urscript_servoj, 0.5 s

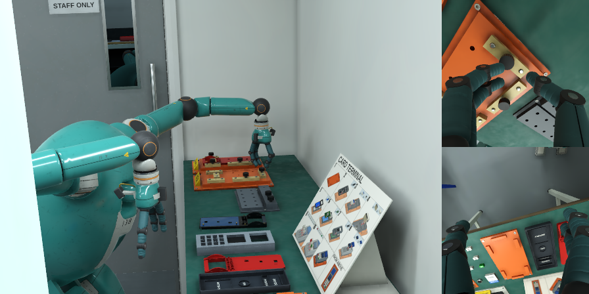R joints 121 120 -79 134 114 -93 -49, 326 -368 171, 0 1 -100, 0 100 1, 126, tips 0 -75 146, 12 74 147, -12 74 147. L joints 83 95 -60 65 -79 87 -43, 500 602 80, 1 0 -100, 81 -58 1, 30, tips 0 24 145, 12 -23 147, -12 -23 146. Torso joints 385. Base. Camera 726 -1563 720, -17 95 -25, 98 17 -4
servoj([2.1183, 2.0954, -1.3777, 2.3325, 1.9816, -1.6187, -0.8510]) # right
rq_move(0) # right
set_thumb([0.000, -0.075, 0.146]) # right
set_index([0.012, 0.074, 0.147]) # right
set_middle([-0.012, 0.074, 0.147]) # right
servoj([1.4452, 1.6652, -1.0497, 1.1418, -1.3859, 1.5219, -0.7537]) # left
rq_move(195) # left
set_thumb([0.000, 0.024, 0.145]) # left
set_index([0.012, -0.023, 0.147]) # left
set_middle([-0.012, -0.023, 0.146]) # left
set_torso([0.385])
set_base([0.000, 0.000, 0.0000])

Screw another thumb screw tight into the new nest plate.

servoj([1.4952, 1.6208, -1.0170, 1.4471, -1.4337, 1.5395, -0.0935]) # left
rq_move(188) # left
set_thumb([0.000, 0.025, 0.145]) # left
set_index([0.012, -0.025, 0.147]) # left
set_middle([-0.012, -0.025, 0.146]) # left
set_base([0.000, 0.000, -0.0001])
